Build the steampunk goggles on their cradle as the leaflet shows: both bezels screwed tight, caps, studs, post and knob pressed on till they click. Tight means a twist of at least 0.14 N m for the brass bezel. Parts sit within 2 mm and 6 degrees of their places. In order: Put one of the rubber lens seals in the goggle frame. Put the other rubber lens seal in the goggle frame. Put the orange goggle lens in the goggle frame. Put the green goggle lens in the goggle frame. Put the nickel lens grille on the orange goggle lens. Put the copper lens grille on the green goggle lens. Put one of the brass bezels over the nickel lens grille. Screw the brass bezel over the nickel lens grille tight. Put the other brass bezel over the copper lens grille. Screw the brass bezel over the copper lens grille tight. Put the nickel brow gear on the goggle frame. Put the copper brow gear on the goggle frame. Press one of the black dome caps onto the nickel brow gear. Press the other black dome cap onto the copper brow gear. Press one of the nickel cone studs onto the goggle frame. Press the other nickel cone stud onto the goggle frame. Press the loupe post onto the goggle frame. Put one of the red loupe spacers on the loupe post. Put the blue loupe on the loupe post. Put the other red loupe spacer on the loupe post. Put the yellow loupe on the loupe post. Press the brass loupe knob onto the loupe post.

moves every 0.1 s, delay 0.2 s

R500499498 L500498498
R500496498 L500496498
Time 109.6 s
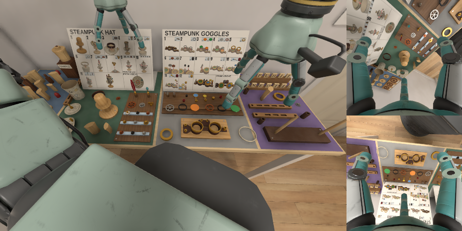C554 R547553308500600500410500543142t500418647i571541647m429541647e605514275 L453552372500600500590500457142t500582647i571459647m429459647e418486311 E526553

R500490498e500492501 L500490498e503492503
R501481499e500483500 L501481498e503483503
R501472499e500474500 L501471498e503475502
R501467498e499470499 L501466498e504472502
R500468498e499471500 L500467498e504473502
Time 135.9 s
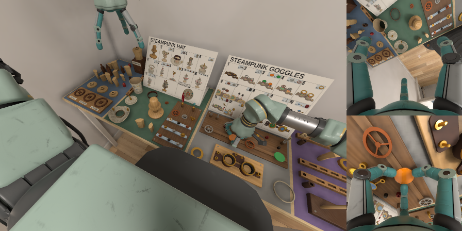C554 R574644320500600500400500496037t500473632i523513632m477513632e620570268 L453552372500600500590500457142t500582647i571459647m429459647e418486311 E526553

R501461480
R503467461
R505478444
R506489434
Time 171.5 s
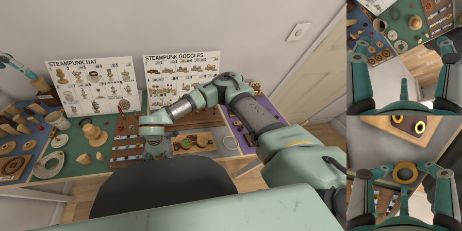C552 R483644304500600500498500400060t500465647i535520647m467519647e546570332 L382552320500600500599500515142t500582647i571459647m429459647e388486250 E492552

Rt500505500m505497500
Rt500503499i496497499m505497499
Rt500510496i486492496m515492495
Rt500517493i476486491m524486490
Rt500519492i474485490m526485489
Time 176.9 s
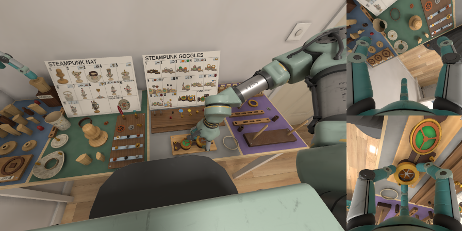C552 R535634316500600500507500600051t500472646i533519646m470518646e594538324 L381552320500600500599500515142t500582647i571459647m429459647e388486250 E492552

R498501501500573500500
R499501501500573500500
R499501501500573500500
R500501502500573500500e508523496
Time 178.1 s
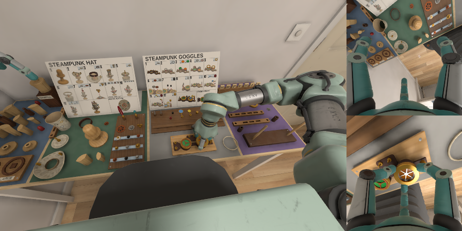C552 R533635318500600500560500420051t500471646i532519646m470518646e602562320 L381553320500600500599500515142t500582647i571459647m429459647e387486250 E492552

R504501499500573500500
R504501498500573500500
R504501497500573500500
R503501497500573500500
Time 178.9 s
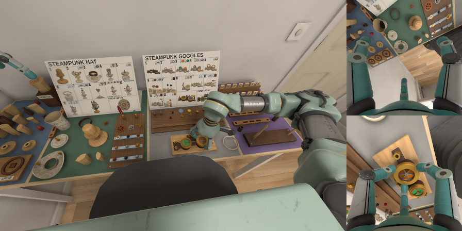C552 R535635318500600500417500444051t500471646i532519646m470518646e605575315 L381552320500600500599500515142t500582647i571459647m429459647e388486250 E492552

R501501496500550500500
R500501497500528500500
hold
hold
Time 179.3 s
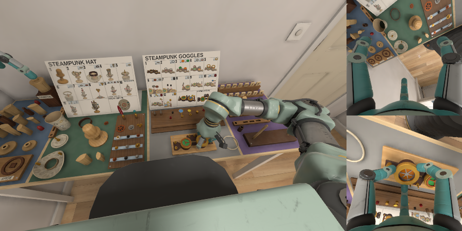C552 R536635318500600500401500516051t500472646i532519646m470518646e605582312 L381552320500600500599500515142t500582647i571459647m429459647e387486250 E492552

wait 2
Rt500508497i486494496m514493496
Rt500499500i499500500m501500500
Rt500498500i501501500m499501500
Rt500498500i502501500m498501500
Rt500497500i503502500m497502500
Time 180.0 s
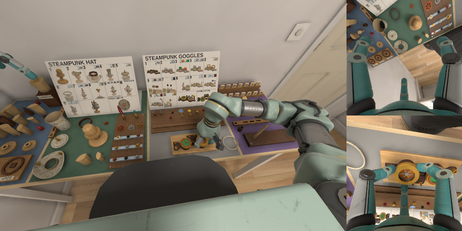C552 R536635317500600500403500526054t500470646i533520646m469519646e605583312 L381552320500600500599500515142t500582647i571459647m429459647e387486250 E492552

Rt500497500i503502500m497502500
Rt500497500i502501500
Rt500494500i500499500m500499500
R499495499i498498500m501499500
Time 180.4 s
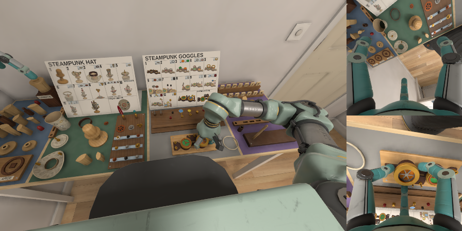C552 R536635317500600500403500526061t500467646i536522646m466521646e605583312 L381552320500600500599500515142t500582647i571459647m429459647e387486250 E492552

R497489500
R496487500500488500500t500498500
R497490500500467500500
R499494499500446500500
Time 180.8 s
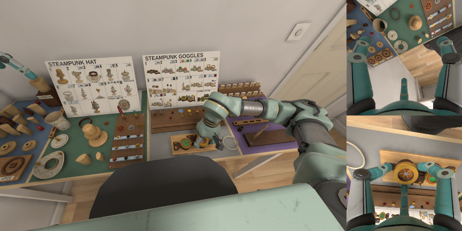C552 R535634317500600500403500525063t500462646i535520646m466520646e605583312 L381552320500600500599500515142t500582647i571459647m429459647e387486250 E492552

R500497499500434500500
R501498499500430500500
R501499499500429500500
R500499499500429500500
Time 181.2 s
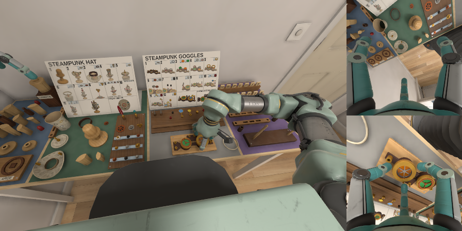C552 R534632317500600500405500468063t500461646i535520646m466520646e604577315 L381552320500600500599500515142t500582647i571459647m429459647e387486250 E492552

R500499499500428500500
R500499499500428500500
R501499499500428500500
R501499499500428500500
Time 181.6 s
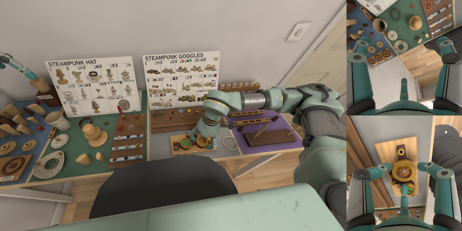C552 R534632317500600500466500406063t500461646i535520646m466520646e604568317 L381552320500600500599500515142t500582647i571459647m429459647e387486250 E492552

R501499499500428500500
R500498499500428500500e496477506
R500498499500428500500
R500498499500428500500
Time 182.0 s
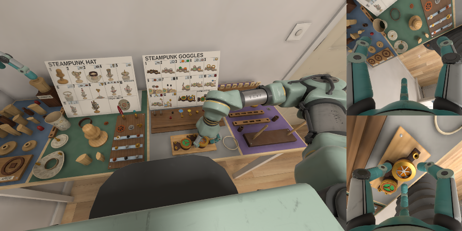C552 R534632317500600500536500407063t500461646i535520646m466520646e604563319 L381552320500600500599500515142t500582647i571459647m429459647e387486250 E492552

R501499499500428500500
R501499499500428500500e494477505
R501499499500428500500
R501499499500428500500
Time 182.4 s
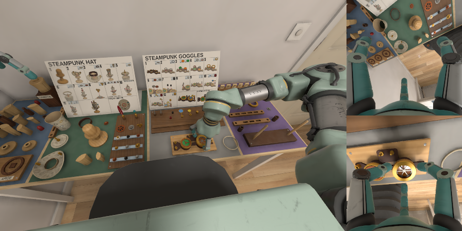C552 R534632317500600500592500462063t500461646i535520646m466520646e602556320 L381552320500600500599500515142t500582647i571459647m429459647e387486250 E492552

R501499499500428500500
R500499499500428500500
R500499499500428500500
R500499499500429500500e490476504
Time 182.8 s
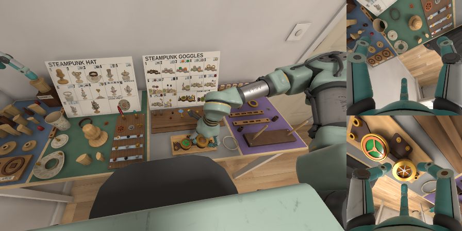C552 R534632317500600500587500550063t500461646i535520646m466520646e599547322 L381552320500600500599500515142t500582647i571459647m429459647e387486250 E492552

R501499499500429500500
R501498499500428500500e491480502
R501498499500428500500e495489501
R501501499500440500500e498499501
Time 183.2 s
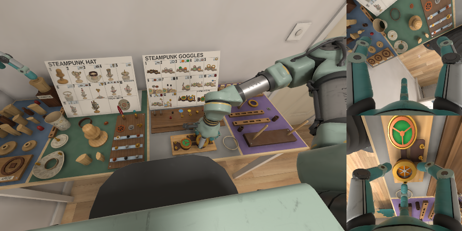C552 R534632317500600500524500597063t500461646i535520646m466520646e596539323 L381552320500600500599500515142t500582647i571459647m429459647e388486250 E492552

R500505500500462500500e499508502
R500508500500482500500e501512502
R501507499
R501505499
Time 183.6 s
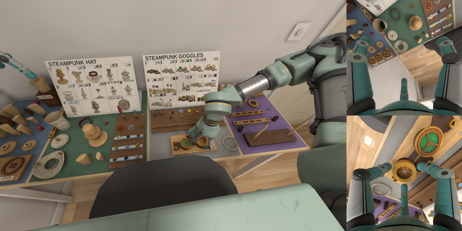C552 R534633317500600500473500596063t500461646i535520646m466520646e596539323 L381552320500600500599500515142t500582647i571459647m429459647e388486250 E492552

hold
hold
hold
hold
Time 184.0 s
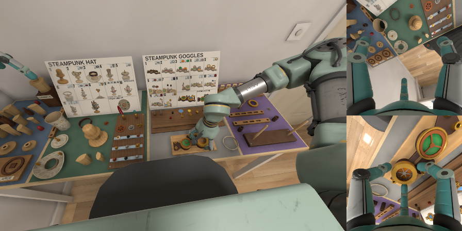C552 R534635317500600500471500596063t500461646i535520646m466520646e596542323 L381552320500600500599500515142t500582647i571459647m429459647e387486250 E492552

hold
Rt500504500i496498500m504498500
hold
Rm504498500
Rt500501500i496498500m504498500
Rt500499500i500500501m499500500
Rt500507499i492495498m508495498
Rt500515496i483490494m518489494
Rt500520493i475486489m525485489
hold
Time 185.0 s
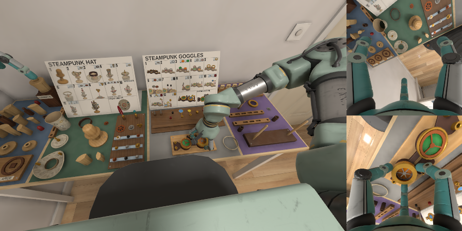C552 R534635317500600500471500596056t500464646i531518647m469518646e596542323 L381552320500600500599500515142t500582647i571459647m429459647e387486250 E492552

hold
R501498499500512500500t500518494
R501498499500533500500
R501499499500554500500i477487490
R501499499500566500500
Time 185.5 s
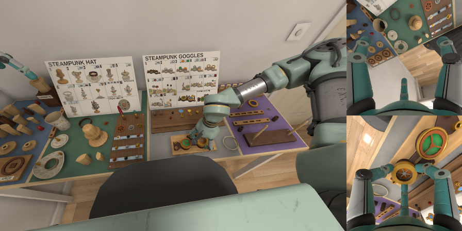C552 R534635317500600500473500596052t500466646i529517646m471518646e596542323 L381552320500600500599500515142t500582647i571459647m429459647e387486250 E492552

R501499499500571500500
R501499499500572500500
R501499499500572500500
R501499499500572500500
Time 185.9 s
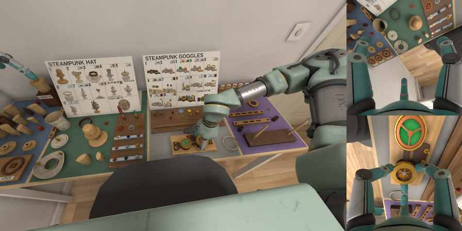C552 R534635317500600500537500593052t500466646i530517646m471518646e599549322 L381552320500600500599500515142t500582647i571459647m429459647e387486249 E492552

R501499499501572500500
R501499499501572500500
R501499499501572500500
R500498499500572500500
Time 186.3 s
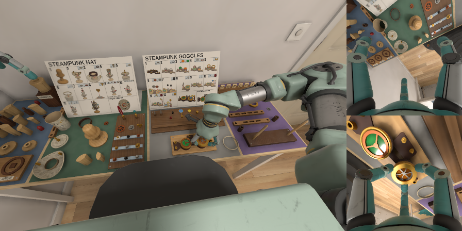C552 R534635317500600500593500537052t500466646i530517646m471518646e602556321 L381552320500600500599500515142t500582647i571459647m429459647e387486249 E492552

R500498499500572500500
R500499499500572500500
R501499499500572500500e502519495
R501499499500572500500i476488491m522484490
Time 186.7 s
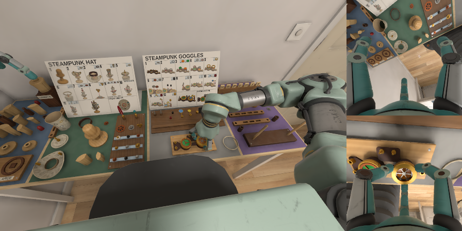C552 R534635317500600500591500459052t500466646i530517646m471518646e603564319 L381552320500600500599500515142t500582647i571459647m429459647e387486250 E492552

R501499499500572500500
R501499499500572500500
R501499499500572500500
R501499499500572500500
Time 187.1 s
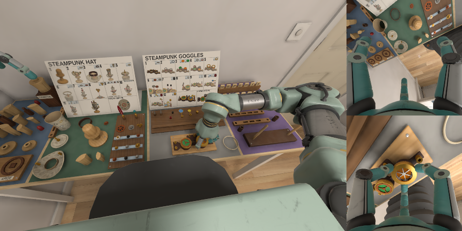C552 R534635317500600500523500403052t500466646i529517646m470517646e604572316 L381552320500600500599500515142t500582647i571459647m429459647e388486250 E492552

R500499499500572500500
R500499499500572499500i478487490m524486489
R500499499500572499500
R501499499500572500500e497520493
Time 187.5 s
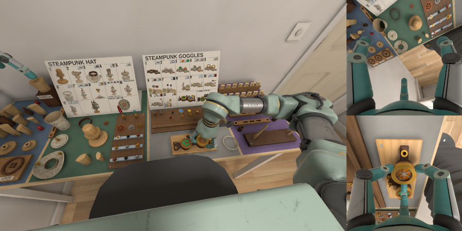C552 R534635317500600500454500411052t500466646i528518646m470517646e605578314 L381552320500600500599500515142t500582647i571459647m429459647e388486250 E492552

R501499499500572500500e498515494
R501499499500572500500
R501499499500560500500
R501499499500539500500
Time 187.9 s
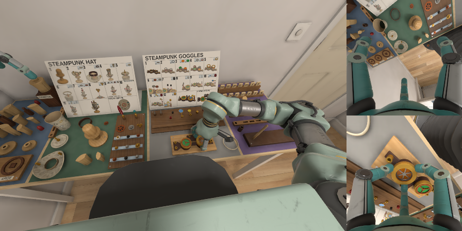C552 R534635317500600500404500472052t500466646i529517646m470517646e604584312 L381552320500600500599500515142t500582647i571459647m429459647e388486250 E492552

hold
hold
hold
hold
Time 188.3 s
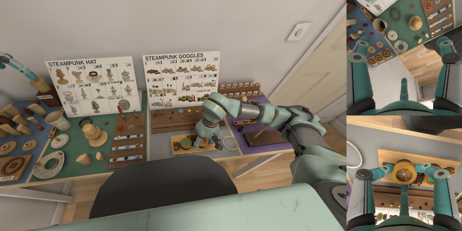C552 R534635317500600500403500525052t500466646i529517646m470517646e603589311 L381552320500600500599500515142t500582647i571459647m429459647e387486250 E492552

Rt500514496i483490494m518488493
Rt500505499i494497499m506496499
Rt500499500i501500500m499500500
Rt500498500i502501500m498501500
Rt500497500i502501500m498501500
Ri502501500
Rm499501500
hold
R500498499
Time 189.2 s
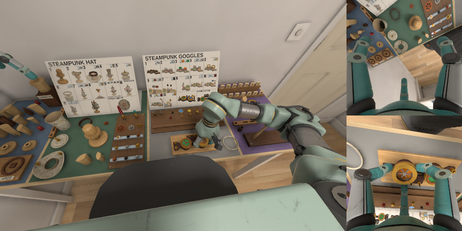C552 R534635317500600499403500526059t500462646i532519647m467519647e603588311 L381552320500600500599500515142t500582647i571459647m429459647e387486250 E492552

R500492499i501500500m499500500
R500487499500496500500t500499500i502500500
R500487499500477500500
R500492499500456500500t500499500
R501496499500439500500
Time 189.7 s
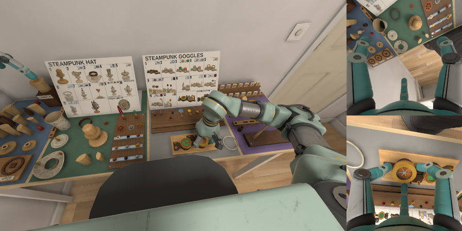C552 R534633317500600500403500523061t500462646i533519647m467519647e603588311 L381552320500600500599500515142t500582647i571459647m429459647e387486250 E492552

R501498499500432500500
R501499499500429500500
R501499499500428500500
R501499499500428500500
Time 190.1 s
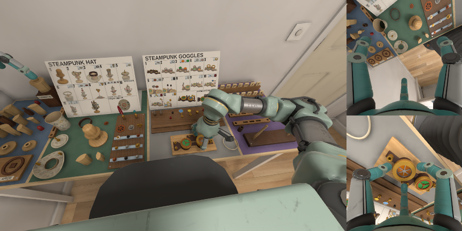C552 R534632317500600500409500460062t500461646i534519647m466519647e604581314 L381552320500600500599500515142t500582647i571459647m429459647e387486250 E492552

R501499499500428500500
R500499499500428500500
R500499499500428500500
R500499499500428500500
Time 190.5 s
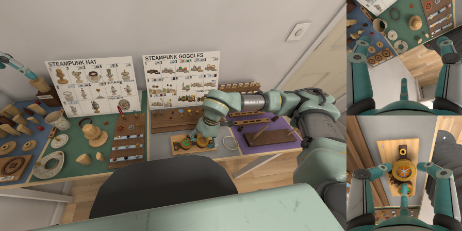C552 R534632317501600500467500406062t500461646i534519647m466519647e604573316 L381552320500600500599500515142t500582647i571459647m429459647e387486250 E492552

R500498499500428501500
R501498499500428501500
R501499499500429500500
R501499499500429500500
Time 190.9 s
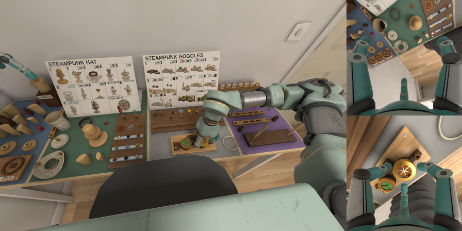C552 R534632317500600500554500416062t500461646i534519647m466519647e604565318 L381552320500600500599500515142t500582647i571459647m429459647e387486250 E492552

R500499499500428500500
R500499499500428500500
R501499499500428500500
R501499499500428500500e494476505
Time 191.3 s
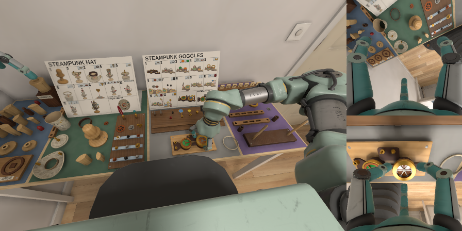C552 R534632317500600500596500471062t500461646i534519647m466519647e603560319 L381552320500600500599500515142t500582647i571459647m429459647e387486250 E492552

R501498499500428500500
R500498499500428500500
R500499499500428500500
R501499499500428500500
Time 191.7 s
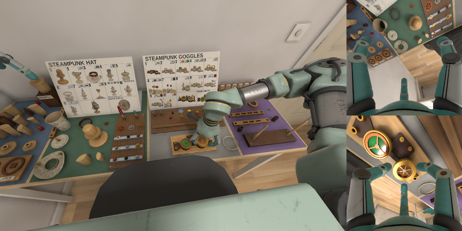C552 R534633317500600500587500550062t500461646i534519647m466519647e601553321 L381553320500600500599500515142t500582647i571459647m429459647e387486250 E492552

R501499500500428500500
R501499499500428500500
R501499499500432500500
R500503499500451500500
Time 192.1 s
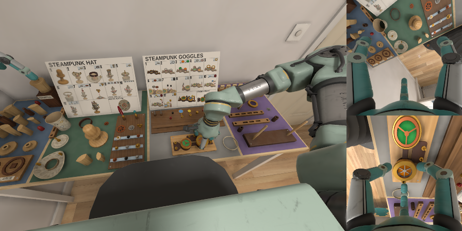C552 R534633317500600500524500597062t500461646i534519647m466519647e599546322 L381553320500600500599500515142t500582647i571459647m429459647e387486250 E492552

R500508499500473500500
R501509499
R501507499500497500500
hold
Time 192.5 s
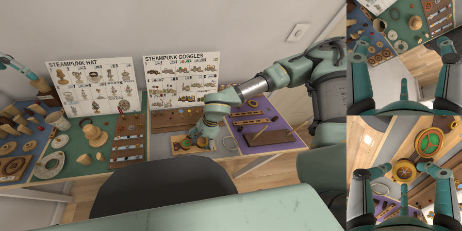C552 R534634317500600500472500596062t500461646i534519647m466519647e596541323 L381553320500600500599500515142t500582647i571459647m429459647e387486250 E492552

hold
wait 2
Rt500504500i496498500m504498500
hold
Rt500504500i496498500m504498500
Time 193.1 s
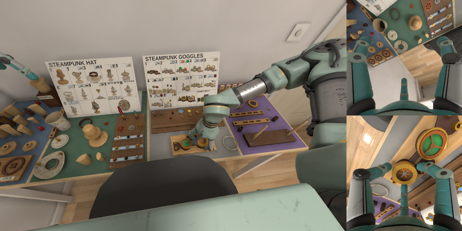C552 R534636317500600500471500596062t500461646i534519647m466519647e596543324 L381553320500600500599500515142t500582647i571459647m429459647e387486250 E492552

Rt500504500i499500500m501500500
Ri495497499m505497499
Rt500511497i485491495m515491495
Rt500517494i476486490m524486490
Rt500519493i475485489m525485489
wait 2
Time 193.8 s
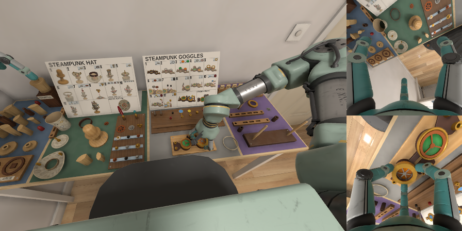C552 R534636317500600500471500596052t500466646i530517646m471517646e596543324 L381553320500600500599500515142t500582647i571459647m429459647e387486250 E492552

R500499499500512500500m524487489
R500499499500534500500
R501499499500554500500
R501499499500566500500
R501499499500570500500e508519496
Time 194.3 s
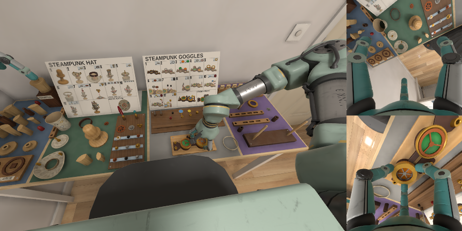C552 R534636317500600500490500600052t500466646i530517646m471517646e597545323 L381553320500600500599500515142t500582647i571459647m429459647e387486250 E492552

R501499499500572500500
R501499499501572500500
R501499499501572500500m522486490
R501499499500572500500
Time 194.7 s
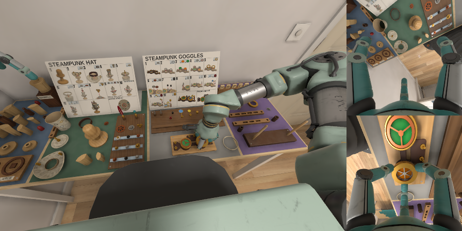C552 R534635317500600500555500584052t500466646i531517646m471517646e599550322 L381552320500600500599500515142t500582647i571459647m429459647e387486250 E492552

R501499499500572500500
R501499499500572500500
R501499499500572500500
R501499499500572500500
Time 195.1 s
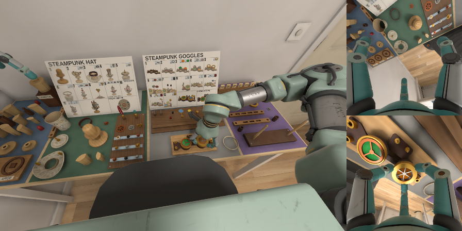C552 R534635317500600500598500518052t500466646i530517646m471517646e602557320 L381552320500600500599500515142t500582647i571459647m429459647e387486250 E492552

R501499499500572500500
R501499499500572500500
R501499499500572500500
R501499499500572500500
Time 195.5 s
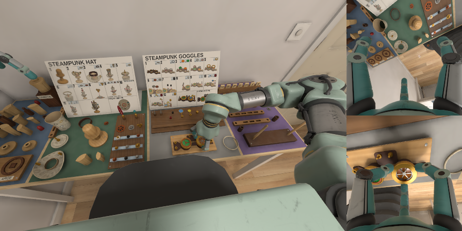C552 R534635317500600500581500441052t500466646i530517646m471517646e604565318 L381552320500600500599500515142t500582647i571459647m429459647e388486249 E492552

R501499499500572500500
R501499499500572500500
R501499498500572500500
R501499498500572500500
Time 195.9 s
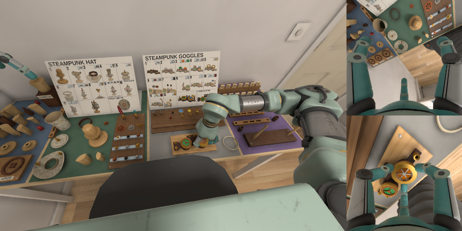C552 R534635317500600500513500401052t500466646i530517646m471516646e605572316 L381552320500600500599500515142t500582647i571459647m429459647e388486249 E492552

R501499498500572500500
R501499499500572500500
R501499499500572500500e497520494
R501499499500572500500e498515495
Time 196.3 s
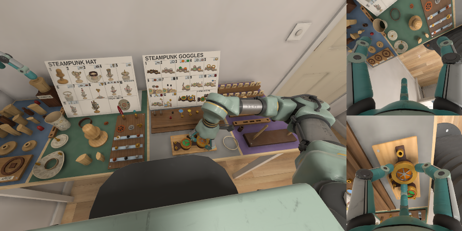C552 R534635317500600500437500422052t500466646i530517646m471516646e604580314 L381552320500600500599500515142t500582647i571459647m429459647e388486249 E492552

R501499499500572500500
R501499499500560500500
R501499498500539500500
hold
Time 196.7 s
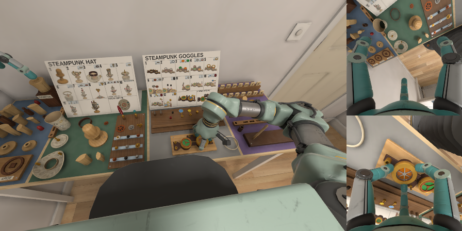C552 R534635317500600500400500492052t500466646i530517646m471517646e604585312 L381552320500600500599500515142t500582647i571459647m429459647e388486249 E492552

hold
hold
hold
Rt500514495i482489493m518490493
